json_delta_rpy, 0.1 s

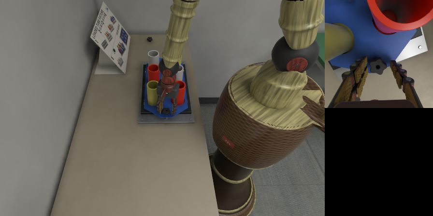R 287 -317 75, -1 -1 -100, -58 81 -1, 54. Base. Camera 700 205 895, -38 -51 -77, -81 59 1

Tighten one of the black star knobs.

{"arm": {"position": {"x": -0.1, "y": -0.4, "z": -0.3}, "rotation": {"roll": 0.0, "pitch": 0.0, "yaw": 11.8}}}
